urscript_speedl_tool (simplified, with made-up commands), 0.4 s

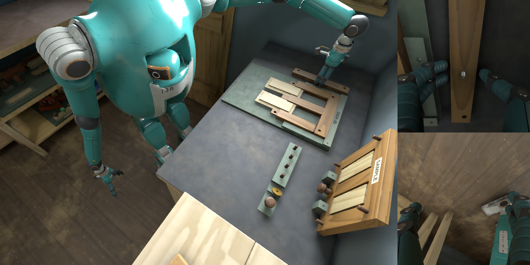R -497 1104 366, 20 97 -13, -13 16 98, 126, tips 0 -75 146, 12 74 147, -12 74 147. L 558 585 685, 1 100 1, 60 -2 80, 48, tips 0 33 146, 12 -32 146, -12 -32 146. Base. Camera 1461, -1 83 55, 100 1 0

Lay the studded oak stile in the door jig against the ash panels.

right: speedl(in_tool([0.000, 0.000, 0.000, 0.00, 0.00, 0.00]), a=5)
right: rq_move(0)
right: set_thumb([0.000, 0.000, 0.000])
right: set_index([0.000, 0.000, 0.000])
right: set_middle([0.000, 0.000, 0.000])
left: speedl(in_tool([0.000, -0.001, 0.020, 0.00, 0.00, 0.00]), a=5)
left: rq_move(159)
left: set_thumb([0.000, 0.000, 0.000])
left: set_index([0.000, 0.000, 0.000])
left: set_middle([0.000, 0.000, 0.000])
set_base([0.000, 0.000, 0.000])
